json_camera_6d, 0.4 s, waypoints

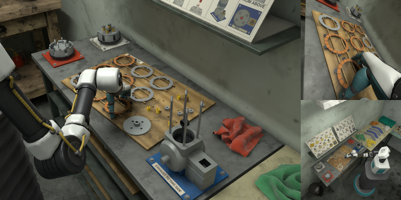R -132 23 1170, 0 79 62, 12 -61 78, 96, tips 16 -13 121, 21 105 124, 4 115 122, -12 104 122, -28 102 103. Base. Camera 759, 0 -79 -61
{"arm": {"position": [-0.132, 0.023, 1.170], "rotation": [-0.993, -0.075, 0.091, 0.118, -0.611, 0.783], "gripper": 0.096, "thumb": [0.016, -0.013, 0.121], "index": [0.021, 0.105, 0.124], "middle": [0.004, 0.115, 0.122], "ring": [-0.012, 0.104, 0.122], "little": [-0.028, 0.102, 0.103]}, "base": [0.000, 0.000, 0.000]}

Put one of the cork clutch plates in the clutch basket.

{"arm": {"position": [-0.132, -0.001, 1.153], "rotation": [-0.993, -0.075, 0.091, 0.118, -0.610, 0.783], "gripper": 0.096, "thumb": [0.014, -0.010, 0.122], "index": [0.021, 0.102, 0.126], "middle": [0.004, 0.108, 0.123], "ring": [-0.012, 0.104, 0.122], "little": [-0.028, 0.102, 0.103]}, "base": [0.000, 0.000, 0.000]}
